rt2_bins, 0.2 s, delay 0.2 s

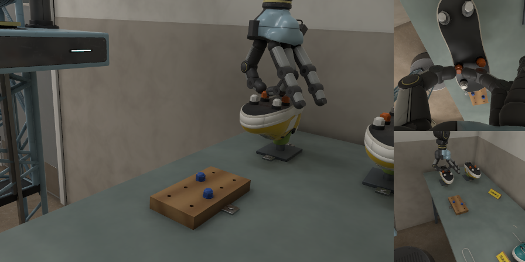R 548 346 954, 0 0 -100, 92 -40 -1, 9, tips 0 -18 158, 30 120 161, 0 14 160, -30 119 162. Camera 819 -349 1083, -52 80 -30, 83 55 6

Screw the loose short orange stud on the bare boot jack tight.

0 127 128 128 128 128 51 255 128 128 128 128 124 131 128 127 128 128 123 131
